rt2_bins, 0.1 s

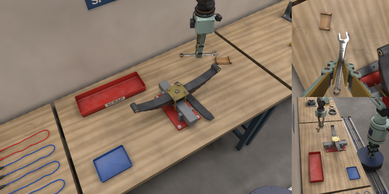R 896 55 177, 0 0 -100, -86 52 0, 16. Base. Camera 224 677 960, 57 -23 -79, -48 -87 -9

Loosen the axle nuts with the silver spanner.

0 128 128 128 128 128 128 255 128 148 128
